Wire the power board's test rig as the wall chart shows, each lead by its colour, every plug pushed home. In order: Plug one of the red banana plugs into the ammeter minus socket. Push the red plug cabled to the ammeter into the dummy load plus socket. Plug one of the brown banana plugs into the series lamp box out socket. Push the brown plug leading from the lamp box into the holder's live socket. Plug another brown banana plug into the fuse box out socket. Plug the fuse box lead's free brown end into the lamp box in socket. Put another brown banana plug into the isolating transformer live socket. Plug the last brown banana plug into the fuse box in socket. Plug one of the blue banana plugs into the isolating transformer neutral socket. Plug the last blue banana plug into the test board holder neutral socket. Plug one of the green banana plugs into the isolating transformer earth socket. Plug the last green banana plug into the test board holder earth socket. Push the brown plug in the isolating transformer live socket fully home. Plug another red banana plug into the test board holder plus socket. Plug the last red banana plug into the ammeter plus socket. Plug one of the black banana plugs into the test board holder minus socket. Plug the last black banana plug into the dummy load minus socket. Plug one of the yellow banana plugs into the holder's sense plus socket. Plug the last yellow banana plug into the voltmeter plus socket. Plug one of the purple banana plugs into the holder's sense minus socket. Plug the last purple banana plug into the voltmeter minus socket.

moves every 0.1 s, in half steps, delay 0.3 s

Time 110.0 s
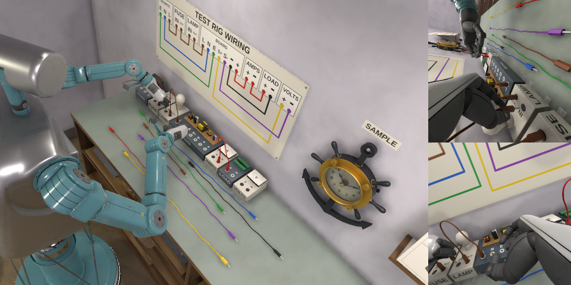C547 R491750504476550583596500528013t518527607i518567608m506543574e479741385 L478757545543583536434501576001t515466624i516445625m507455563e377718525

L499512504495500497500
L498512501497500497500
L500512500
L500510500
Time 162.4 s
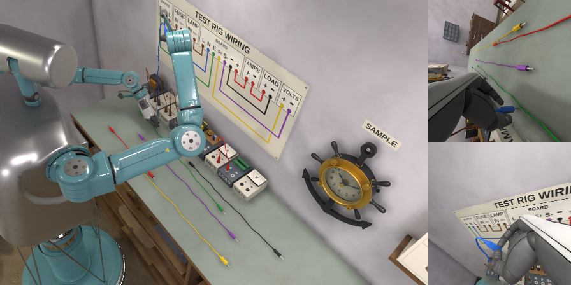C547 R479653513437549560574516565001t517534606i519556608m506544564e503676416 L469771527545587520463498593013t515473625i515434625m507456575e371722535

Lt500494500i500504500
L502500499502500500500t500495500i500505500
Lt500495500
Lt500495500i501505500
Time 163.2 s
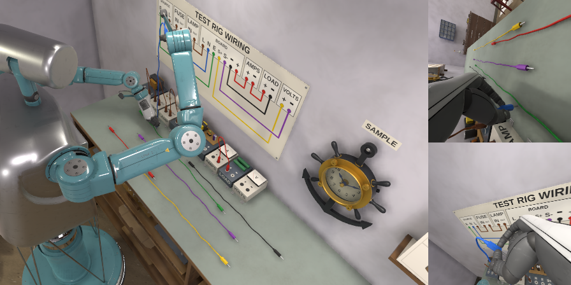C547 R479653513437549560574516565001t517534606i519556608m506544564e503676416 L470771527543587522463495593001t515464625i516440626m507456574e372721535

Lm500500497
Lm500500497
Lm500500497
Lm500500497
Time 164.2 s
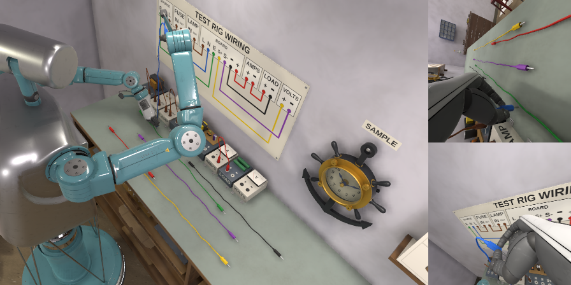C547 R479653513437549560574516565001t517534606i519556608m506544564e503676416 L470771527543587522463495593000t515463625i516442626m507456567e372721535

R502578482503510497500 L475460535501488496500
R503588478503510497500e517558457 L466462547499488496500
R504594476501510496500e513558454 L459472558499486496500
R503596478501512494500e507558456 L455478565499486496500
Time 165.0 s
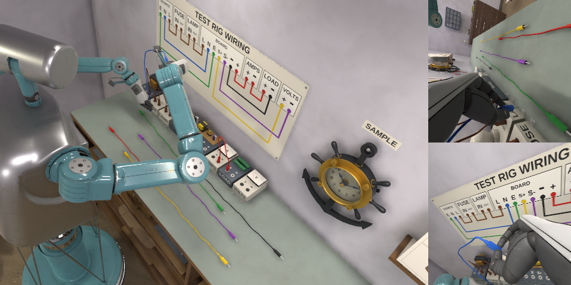C547 R481681507447551568582511556001t517534606i519556608m506544564e507695403 L459759542543586528450497587000t515463625i516442626m507456563e359716539

R492594506501510496500 L455484567501486496500
R491594512503510497500 L459486566501488496500
R487594518503510495500e473558500 L471490559500490498500
R487594519501510496500e470554503 L485496552500492498500
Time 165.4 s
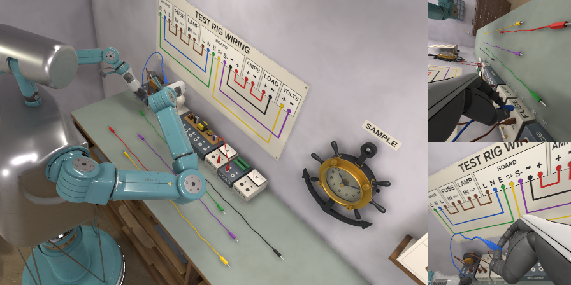C547 R481701504455551573587507549001t517534606i519556608m506544564e506708396 L449755557543584533441499581000t515463625i516442626m507456563e350712541

R487594519501510496500e466556504 L506504543500494498500
R487594519503510497500e462558503 L521512534
R487588518503508497500e460552503 L528518528
R490580516501508496500e460546503 L529516526
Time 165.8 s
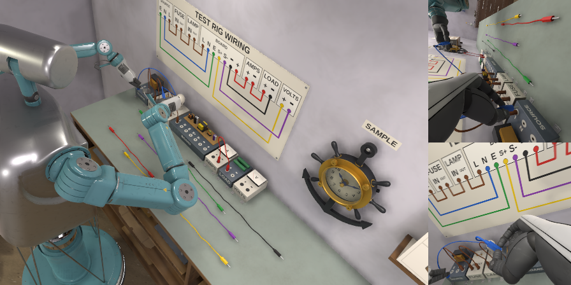C547 R479721508462551577590504543001t517534606i519556608m506544564e500721396 L443753569542583536435500576000t515463625i516442626m507456563e346710541

R491562512501506496500e468534505 L522512518
R494544509500504498500e479524503 L514510512
R497522505e487512501 L509504506
R500510502500502500500e496504501
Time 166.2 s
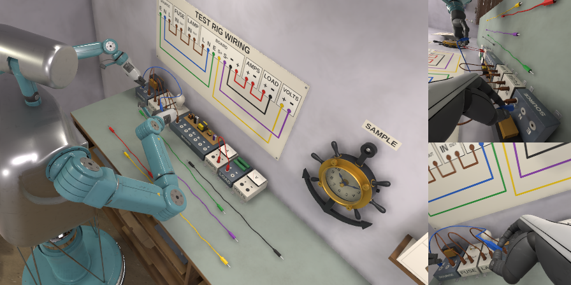C547 R476740512468551580593501537001t517534606i519556608m506544564e492732397 L448756576542583536434500576000t515463625i516442626m507456563e355712541

hold
hold
hold
hold
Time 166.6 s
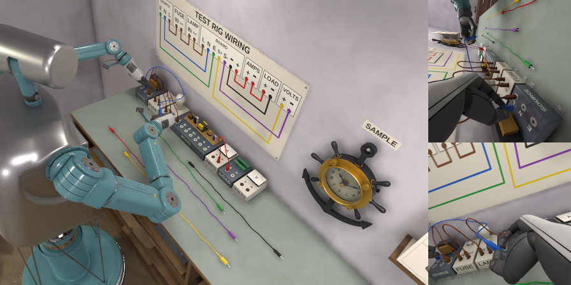C547 R476746513470551581594500535001t517534606i519556608m506544564e489735397 L450757578542583537434500575000t515463625i516442626m507456563e358713541

L497504503498500501500
L497508505495500503500
L497510503
L498512501498500501500
L500512500
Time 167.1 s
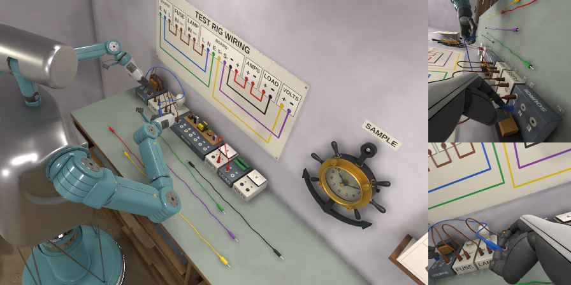C547 R476746513470551581594500535001t517534606i519556608m506544564e489735397 L450757578542583536434500575000t515463625i516442626m507456563e358713541

L500510500
L500508500
L500506500
hold
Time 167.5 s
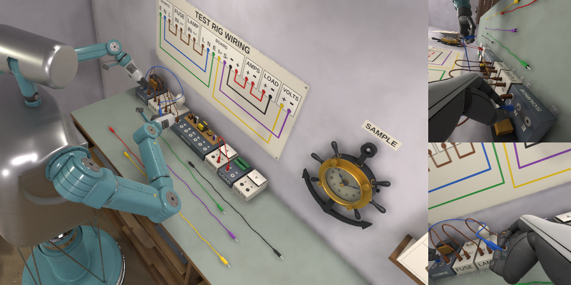C547 R476746513470551581594500535001t517534606i519556608m506544564e489735397 L449760578541585534434501575000t515463625i516442626m507456563e360713541

hold
R500500500
hold
Lt503483494i503516494m500499500
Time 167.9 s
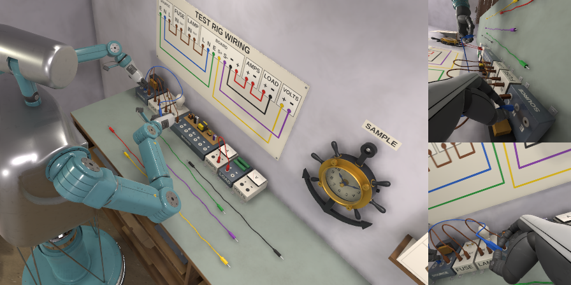C547 R476746513470551581594500535001t517534606i519556608m506544564e489735397 L449761578541585535434501575000t514463625i516442626m507456563e360714540

Lt503478491i504522491
L500504502500500502500t503477490i504522490
Li504523490
Lt503478491
L500508502
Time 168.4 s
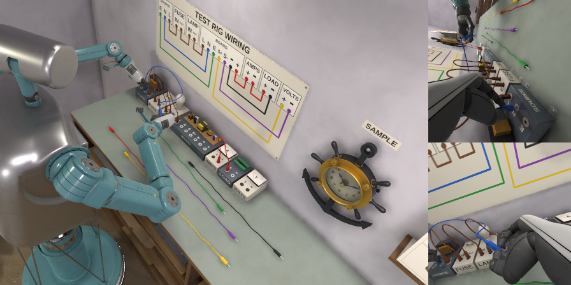C547 R476746513470551581594500535001t517534606i519556608m506544564e489735397 L449761578541585535434501575000t514462624i516442626m507455563e360714540

L498512501
L496518501
L496522501
L495522503
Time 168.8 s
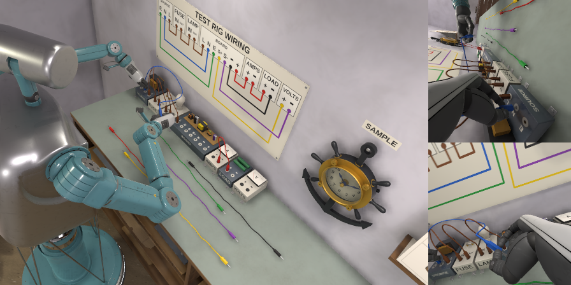C547 R476746513470551581594500535001t517534606i519556608m506544564e489735397 L449761578540585534434501575000t514462624i516442626m507455563e360714540

L493526502
L493526502
L495526503
L496520501t506478491
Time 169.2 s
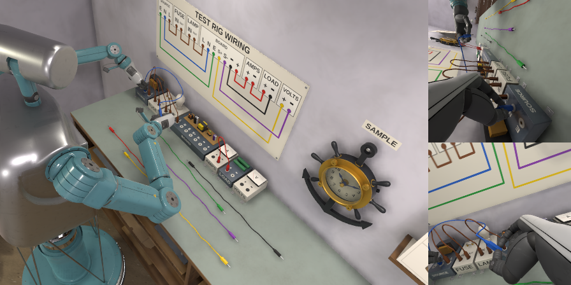C547 R476746513470551581594500535001t517534606i519556608m506544564e489735397 L449763578541585534434501575000t513462624i516442626m507455563e360715540

L496522501
hold
hold
L496514501
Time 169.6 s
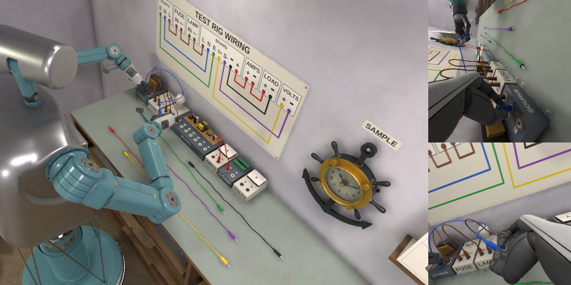C547 R476746513470551581594500535001t517534606i519556608m506544564e489735397 L449764578541584535434501575000t512462624i516442626m507455563e360716539

L498506501t507478491
L500500502
L500494500
L500494500
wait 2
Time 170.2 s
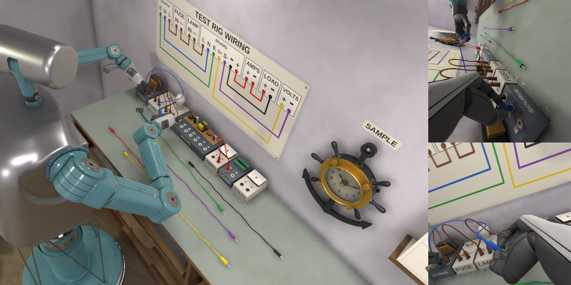C547 R476746513470551581594500535001t517534606i519556608m506544564e489735397 L449764578540585534434501575000t513462624i516442626m507455563e360715540

Lt503488496i502512496
L500498500t499500500i500501500
Lt500501500i500499500
R502500499502500500500 L500500502t500501500i500499500
R515496491504498501500 Lt501502499i500498499
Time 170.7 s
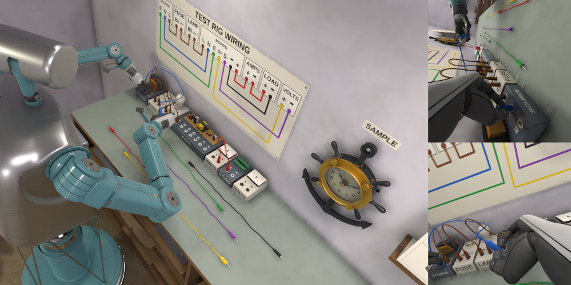C547 R476746513470551581594500535001t517534606i519556608m506544564e489735397 L449764578540585534434500575000t514462624i516442626m507455563e361715540

R529492482507496504500 L500498500i500498499
R549488467513492505500 L495490495t500508500i499493499m500502503
R566484457518490509500e531480425 L492482492t500508501m500501504e478488505
R571484454520490509500e529474425 L485468486i500497500m499501508
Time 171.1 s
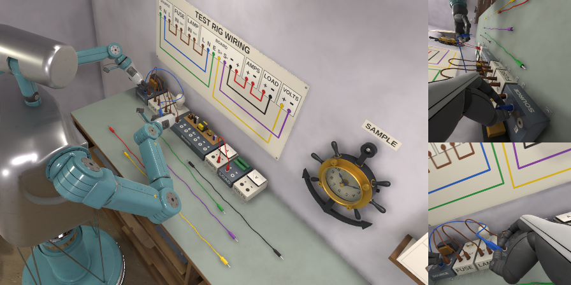C547 R477745512470549581594500535001t517534606i519556608m506544564e489735396 L449764578540585534434501575002t514464624i516439626m507455563e361715540

R566484458518490509500e522474437 L485456478498500500500t501503500
R546490472513494505500e512482458 L495454462495504497500
R524494485508496502500e507492479 L513458446489506493500m500500502
R510498494 L532460430484506490500m500500502
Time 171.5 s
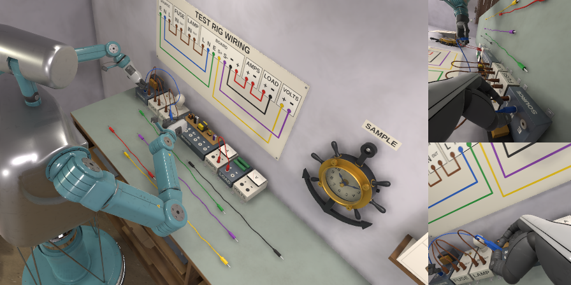C547 R489742504462538584591500541001t517534606i519556608m506544564e495731382 L447760577540585535434500575012t514472625i515433625m507456567e357713541

L545462418482508487500m500500502
L550462413482510487500m500500502
L551462411481510487500
L551462411481510487500e524508496
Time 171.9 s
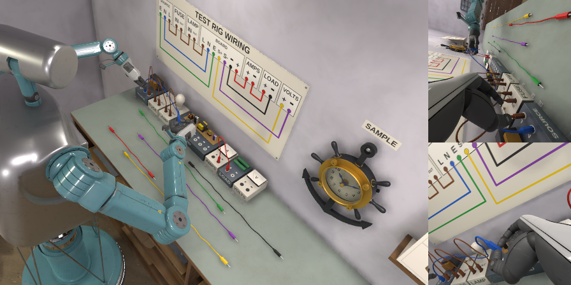C547 R495740500458531585590499544001t517534606i519556608m506544564e497728376 L450751565544585527437508577013t515473624i516433625m506457572e352711541

L548464413481510487500e526508496
L548462413482510487500
L551464411482510487500
L552462412481510487500
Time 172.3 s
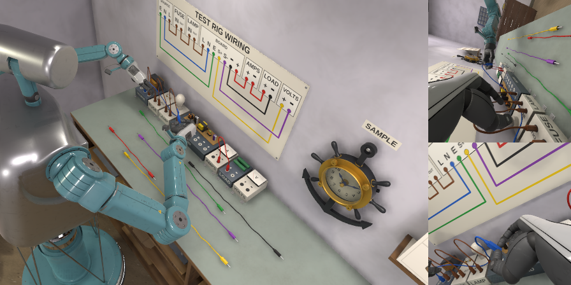C547 R495740500458531585590499544001t517534606i519556608m506544564e497728376 L461742546554583513444524579013t515473624i516433625m506457574e356714540

L550462413481510487500
L550464413481508487500
L550468415482508487500e545514484
L550482424486508490500
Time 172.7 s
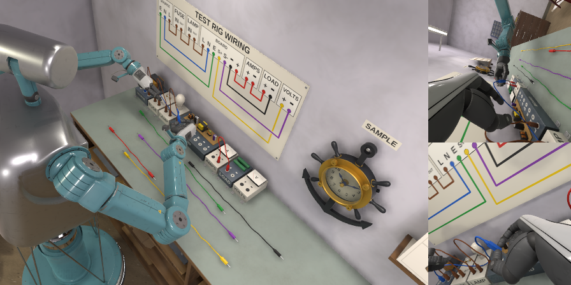C547 R495740500458531585590499544001t517534606i519556608m506544564e497728376 L472734527561579498452540578013t515473624i516433625m506457574e364717539

L550494438490506491500
L548514456
L542526473
L534528486
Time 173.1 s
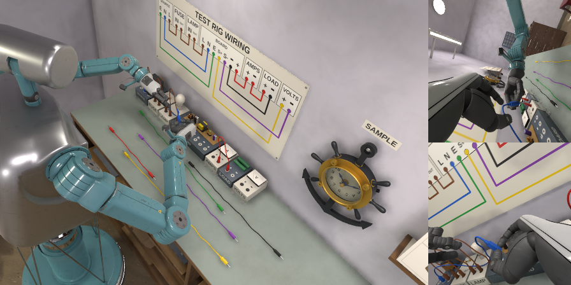C547 R495740500458531585590499544001t517534606i519556608m506544564e497728376 L482727508567573484461553575013t515473624i516433625m506457574e374720535

L525524492
L516518496500500500500
L509510498
L504504499
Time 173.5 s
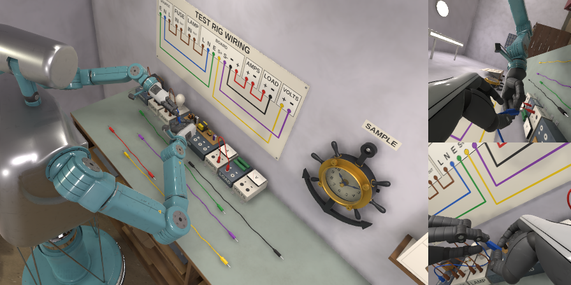C547 R495740500458532585590499544001t517534606i519556608m506544564e497728376 L491731501568571481463556574013t515473624i516433625m506457574e382723530

hold
hold
hold
L500502500502500500500t500496500i500504500
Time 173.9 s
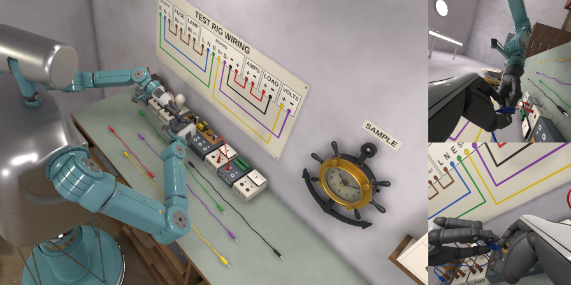C547 R495740500458531585590499544001t517534606i519556608m506544564e497728376 L494734501568571481463556574013t515473624i516433625m506457574e384724528

L500502498504500499500
L500500498504500499500t500496500i500504500
Lt500496500i500504500
Li500504500
Lt500496500i500504500
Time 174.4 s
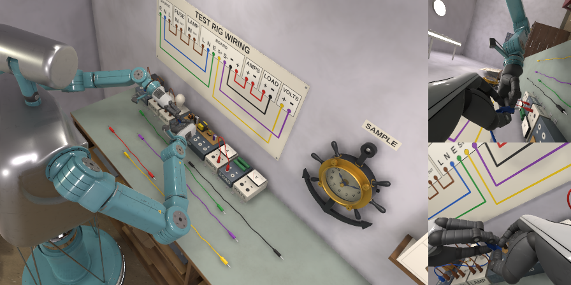C547 R495740500458531585590499544001t517534606i519556608m506544564e497728376 L494734500569571483463554575008t515470624i516437625m506457574e384724528

Lt500501500i500505500
Li501505500
Li501505500
Lt500498500i500501500
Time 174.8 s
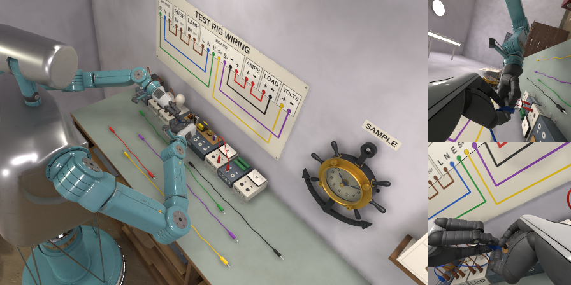C547 R495740500458531585590499544001t517534606i519556608m506544564e497728376 L494734501568571483463554576003t515467624i516441625m506457574e384724528

Lt501493499i501505498m500500499
Lt501488497i502510496m500500497
Rt501503499i501497499 Lt501486496i502512495
Rt500501500i500499500 Lm500500497
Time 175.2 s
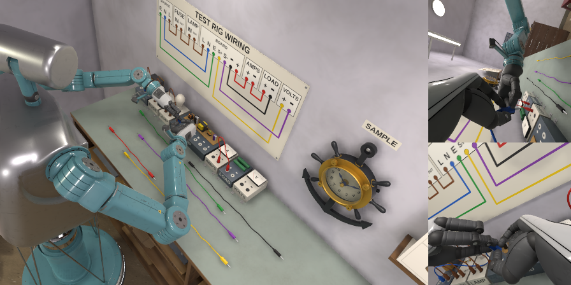C547 R495740500458531585590499544001t517534606i519556608m506544564e497728376 L494734500569571483463554576003t515468625i516444626m506457574e384724528

Rt500499500i500501500 Lt501487496i502513495m500500497
Ri500502500 Lm500500497
Rt500498500i500503500 Lm500500497
Rt500497500
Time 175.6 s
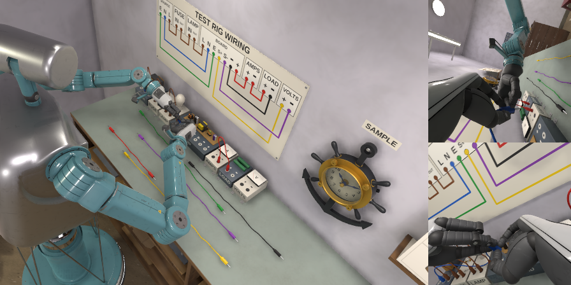C547 R495740500458531585590499544001t518534606i519556608m506544564e497728376 L494734500569571483463554576000t515466624i516445625m506457570e384724529

Rt500494500i499507500m500500502 Lm500500497
Rt500494500i499508499m500499505
Rt500497500m500500506 Lm500500497
Rm500500506
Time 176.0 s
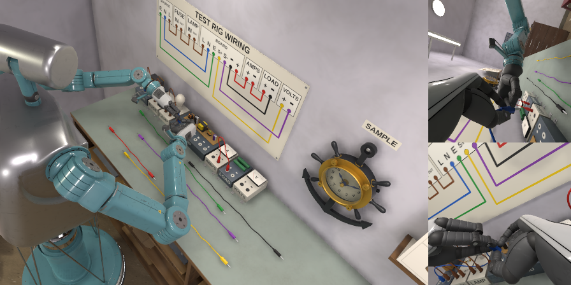C547 R495740500458531585590499544006t518531606i519559608m506544564e497728376 L494734500568571483463554576000t515466624i517445625m506457567e384724528

Rm500500505
Lm500499499
Rm500500502
hold
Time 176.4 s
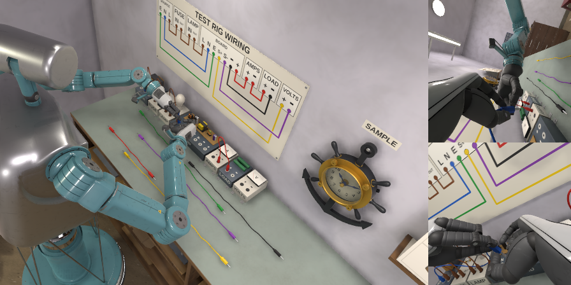C547 R495740500458531585590499544013t518527606i518567607m506544571e497728376 L494734500569571483463554576000t515466624i517445625m506457564e384724528

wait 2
R503500497
R508496485 L500502502501498502500t503486496i501512496
R514494475498502500500 L499506506505496503500
R524502461494506499500 L496512509511494507500
R533512450491510496500 L494520515518492511500
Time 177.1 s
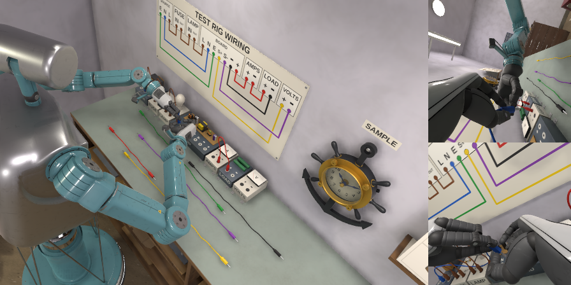C547 R496740500458531585590499544013t518527606i518567607m506544574e497728376 L494734500569571483463554576001t515466624i517445625m506456563e384724528

R542528445483514494500 L493526521523488514500
R549540444479518493500e505480462 L490532522527486517500e494466523
R542540453481518493500 L489536526529484517500
R531530464485514494500 L489534526531484518500
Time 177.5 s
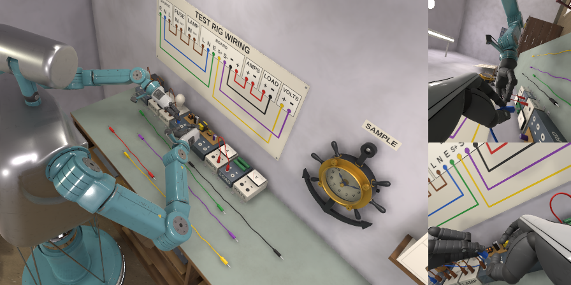C547 R500741492462535586591500541013t518527606i518567607m506544574e498725369 L493737503565575492457546578000t516466624i516445626m506456563e383722531

R520518478491508496500 L492536525530484520500
R509508490 L494534525528486519500
R503504497498502500500 L500532527523488514500
L507530529518490511500
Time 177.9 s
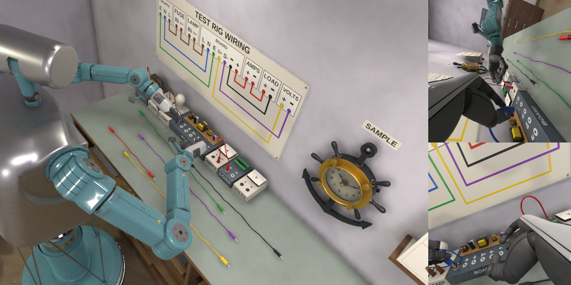C547 R510749482474548584596500529013t518527606i518567607m506544574e498723362 L491744509555582515444523580000t516466624i516445626m506456563e383716534

R500500502 L518528529511494507500
L526522527505496503500
L530518528
L529516526
